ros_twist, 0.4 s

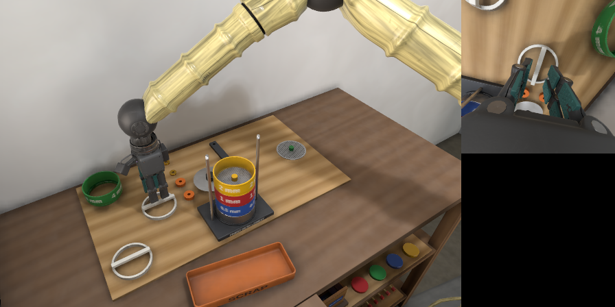R 883 -234 80, 0 0 -100, 66 -76 1, 33. Base. Camera 552 348 748, 16 -74 -65, -98 -18 -3

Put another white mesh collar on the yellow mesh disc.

twist: {linear: {x: 0.001, y: 0.000, z: -0.081}, angular: {x: 0.00, y: 0.00, z: 0.00}}
gripper: {position: 0.033}
cmd_vel: {linear: {x: 0.000, y: 0.000}, angular: {z: 0.000}}
